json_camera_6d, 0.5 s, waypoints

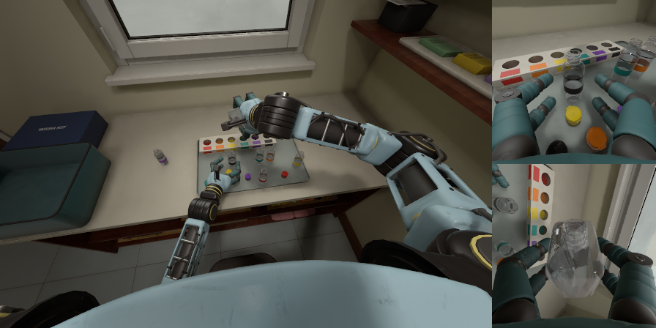R -5 -147 502, -29 -29 91, -25 -90 -36, 50, tips 19 -33 131, 19 33 131, -19 33 131, -19 -33 131. L -67 6 654, 27 -60 76, 96 23 -16, 52, tips 19 34 131, 19 -34 131, -19 -34 131, -19 34 131. Base. Head -8 56. Camera 603, 0 -56 -83
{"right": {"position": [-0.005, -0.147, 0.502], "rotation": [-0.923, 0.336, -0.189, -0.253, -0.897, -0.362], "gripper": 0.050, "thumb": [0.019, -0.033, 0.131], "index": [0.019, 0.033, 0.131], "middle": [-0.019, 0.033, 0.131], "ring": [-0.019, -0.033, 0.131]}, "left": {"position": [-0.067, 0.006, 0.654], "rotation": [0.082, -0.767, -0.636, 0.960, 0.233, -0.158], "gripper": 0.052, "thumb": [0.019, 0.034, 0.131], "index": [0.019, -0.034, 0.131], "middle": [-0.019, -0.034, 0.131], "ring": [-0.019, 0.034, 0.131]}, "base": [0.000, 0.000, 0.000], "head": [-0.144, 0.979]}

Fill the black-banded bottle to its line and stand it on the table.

{"right": {"position": [-0.005, -0.148, 0.502], "rotation": [-0.923, 0.338, -0.185, -0.255, -0.896, -0.365], "gripper": 0.035, "thumb": [0.019, -0.014, 0.127], "index": [0.019, 0.006, 0.123], "middle": [-0.019, 0.005, 0.123], "ring": [-0.019, -0.005, 0.123]}, "left": {"position": [-0.059, -0.015, 0.679], "rotation": [0.082, -0.767, -0.637, 0.960, 0.233, -0.158], "gripper": 0.032, "thumb": [0.019, 0.023, 0.130], "index": [0.019, -0.020, 0.129], "middle": [-0.019, -0.020, 0.129], "ring": [-0.019, 0.019, 0.129]}, "base": [0.000, 0.000, 0.000], "head": [-0.144, 0.978]}
